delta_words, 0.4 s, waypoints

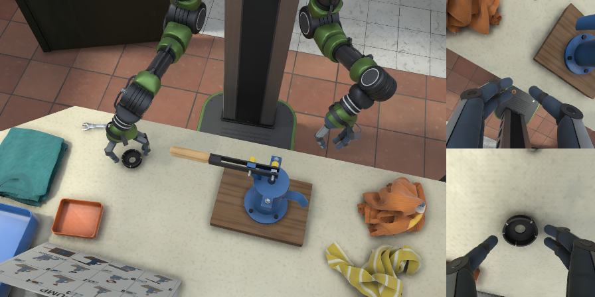R -286 1238 619, 6 98 -16, 93 0 36, 76, tips 0 -47 146, 12 46 147, -12 46 147. L 325 1126 600, -5 98 -21, -97 -10 -24, 26, tips 0 22 145, 12 -21 147, -12 -21 146. Camera 1277, 1 89 46, 100 -1 0

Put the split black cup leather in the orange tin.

R down 18 tipaway 0 open 1t500501500i500499501m500500500 L right 1 up 1 cw 1 open 1t500500500i500500500m500500500
